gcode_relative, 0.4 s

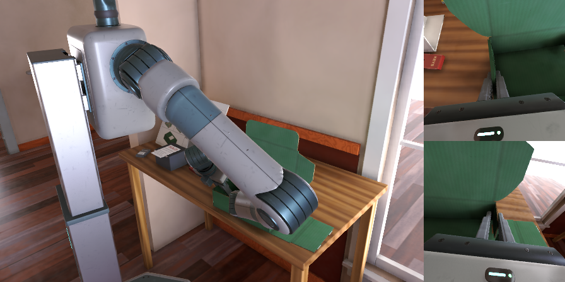R 511 -279 48, 89 17 -42, 18 -98 0, 20. L 383 -73 32, 53 19 -83, 33 -94 0, 10. Base. Camera -185 -1005 729, 44 80 -41, 87 -50 -4

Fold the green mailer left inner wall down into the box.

T1 G91 G1 X-6.3 Y-2.0 Z36.5 A0.2 B-0.3 C0.1 S20.1
T2 G91 G1 X0.3 Y-0.1 Z-0.3 A0.0 B0.0 C0.0 S8.8
